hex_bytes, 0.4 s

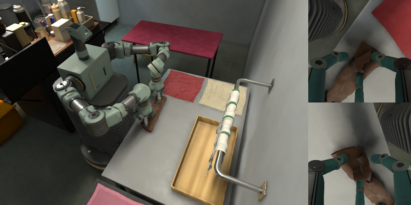R -91 940 737, 1 100 1, -16 -1 99, 56, tips 0 -34 147, 30 17 147, -33 20 147. L -21 944 931, 0 100 -1, 70 1 72, 55, tips 0 35 147, 30 -17 146, -32 -20 147. Base. Camera 1769, -3 73 68, 100 4 0

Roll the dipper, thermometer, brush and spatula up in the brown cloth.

8117F1808800800800A3180080080080080080081E7E37EF808808801800800800BC28007987E677F8487EA8708367DF800800800
